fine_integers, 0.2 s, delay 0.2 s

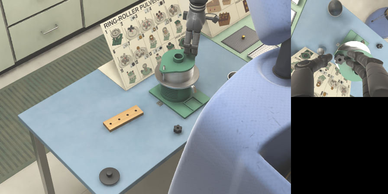R 727 -402 212, 0 0 -100, -63 78 0, 42, tips 0 -33 176, 15 32 178, -15 32 178. Base. Camera -312 582 1360, 57 -41 -71, -58 -82 1
72672,-40181,21175,10493,-29603,21,4209,0,-3284,17624,1517,3179,17777,-1517,3171,17819,0,0,0

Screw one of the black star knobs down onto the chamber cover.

72883,-40089,21200,20919,-23416,-7,4224,0,-3354,17619,1517,3158,17779,-1517,3237,17811,1,2,3
